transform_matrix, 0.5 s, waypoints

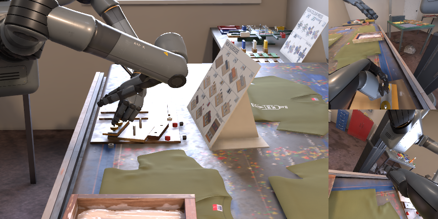R 321 -350 191, -2 4 -100, -51 86 5, 28, tips 58 103 74, 33 143 96, 6 153 101, -22 145 97. L 379 -14 71, -47 21 -86, 21 97 13, 1, tips 17 -34 124, 25 -60 125, 6 -44 68, -13 -42 60. Base. Camera -84 -1615 657, 35 88 -32, 93 -37 0
right matrix: -0.863 -0.505 -0.020 0.321 -0.505 0.862 0.043 -0.350 -0.005 0.048 -0.999 0.191; gripper: 0.028; thumb: 0.058 0.103 0.074; index: 0.033 0.143 0.096; middle: 0.006 0.153 0.101; ring: -0.022 0.145 0.097
left matrix: -0.857 0.212 -0.469 0.379 0.123 0.969 0.213 -0.014 0.500 0.125 -0.857 0.071; gripper: 0.001; thumb: 0.017 -0.034 0.124; index: 0.025 -0.060 0.125; middle: 0.006 -0.044 0.068; ring: -0.013 -0.042 0.060
base: 0.000 0.000 0.000

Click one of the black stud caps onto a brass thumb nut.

right gripper: 0.029; thumb: 0.059 0.103 0.074; middle: 0.006 0.154 0.101
left matrix: -0.862 0.211 -0.461 0.378 0.127 0.970 0.207 -0.014 0.491 0.120 -0.863 0.067; gripper: 0.000; thumb: 0.018 -0.039 0.123; index: 0.025 -0.055 0.124; middle: 0.006 -0.044 0.067
